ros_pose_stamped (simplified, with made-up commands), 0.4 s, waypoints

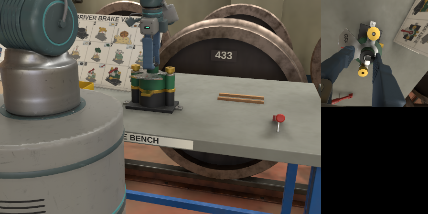R 479 -208 1001, 12 -3 -99, 97 -23 12, 51. Camera -670 -273 1251, 94 3 -33, 4 -100 1
pose: {position: {x: 0.4790, y: -0.2083, z: 1.0014}, orientation: {x: 0.783, y: 0.619, z: 0.038, w: 0.049}}
gripper: {position: 0.0507}

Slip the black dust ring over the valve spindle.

pose: {position: {x: 0.4807, y: -0.2090, z: 1.0456}, orientation: {x: 0.783, y: 0.619, z: 0.038, w: 0.049}}
